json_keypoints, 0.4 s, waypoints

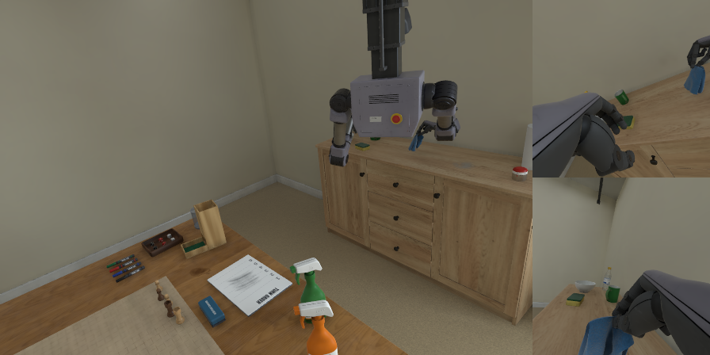R 688 -62 992, 12 70 -71, 71 44 55, 0, tips 14 39 125, 21 50 126, 5 48 125, -12 43 56, -28 40 51. L 490 280 1086, 20 -10 -98, -98 0 -20, 35, tips 15 -22 124, 23 -72 125, 5 -72 125, -11 -40 66, -27 -38 59. Base. Camera -1592 -294 1737, 78 49 -39, 47 -87 -16
{"right": {"points": [674.5, -145.1, 1077.5, 681.2, -66.0, 986.9, 695.5, -57.2, 997.8], "thumb": [14.4, 39.1, 124.9], "index": [20.7, 50.5, 125.7], "middle": [5.0, 48.1, 125.2], "ring": [-11.8, 42.7, 55.7], "little": [-27.7, 39.8, 50.7]}, "left": {"points": [465.9, 292.0, 1203.5, 462.5, 280.3, 1081.0, 516.6, 280.2, 1092.0], "thumb": [14.5, -21.6, 124.1], "index": [22.7, -71.5, 125.3], "middle": [5.0, -72.0, 125.1], "ring": [-11.3, -40.2, 66.0], "little": [-27.1, -37.8, 59.1]}, "base": [0.0, 0.0, 0.000]}

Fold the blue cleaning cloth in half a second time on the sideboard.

{"right": {"points": [680.7, -152.3, 1074.8, 686.8, -68.9, 988.2, 702.1, -61.6, 998.7], "thumb": [19.7, 74.2, 107.4], "index": [18.8, 31.5, 117.0], "middle": [5.0, 32.7, 115.2], "ring": [-11.6, 42.5, 56.0], "little": [-27.5, 39.9, 50.6]}, "left": {"points": [466.1, 292.3, 1203.7, 462.6, 280.6, 1081.1, 516.9, 280.4, 1092.1], "thumb": [14.6, -21.4, 124.1], "index": [22.4, -71.7, 125.3], "middle": [5.0, -72.1, 125.2], "ring": [-11.4, -40.5, 66.5], "little": [-27.1, -37.8, 59.2]}, "base": [0.1, 0.0, 0.000]}
